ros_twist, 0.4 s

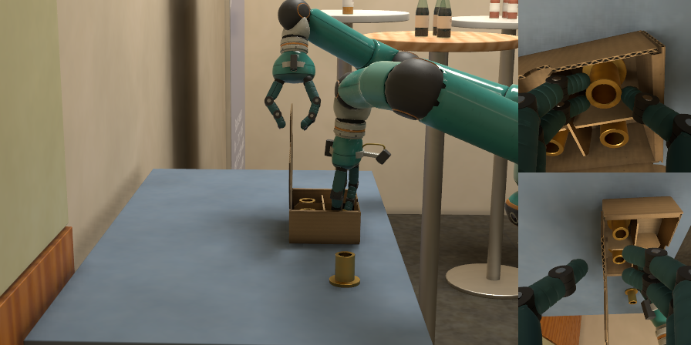R 618 -75 203, -5 38 -93, -99 -14 0, 31, tips 0 -24 145, 12 24 146, -12 24 147. L 502 72 58, 10 -2 -100, 13 99 0, 27, tips 0 24 146, 12 -21 147, -12 -21 147. Base. Camera 355 1699 510, 18 -96 -23, -98 -19 0

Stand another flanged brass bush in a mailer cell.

right_twist: {linear: {x: 0.000, y: 0.000, z: 0.000}, angular: {x: 0.00, y: 0.00, z: 0.00}}
right_gripper: {position: 0.031}
right_thumb: {thumb_x: 0.000, thumb_y: 0.000, thumb_z: 0.000}
right_index: {index_x: 0.000, index_y: 0.000, index_z: 0.000}
right_middle: {middle_x: 0.000, middle_y: 0.000, middle_z: 0.000}
left_twist: {linear: {x: -0.002, y: 0.004, z: 0.038}, angular: {x: -0.01, y: 0.02, z: -0.02}}
left_gripper: {position: 0.030}
left_thumb: {thumb_x: 0.000, thumb_y: 0.002, thumb_z: 0.001}
left_index: {index_x: 0.000, index_y: -0.004, index_z: 0.000}
left_middle: {middle_x: 0.000, middle_y: 0.000, middle_z: 0.000}
cmd_vel: {linear: {x: 0.000, y: 0.000}, angular: {z: 0.000}}
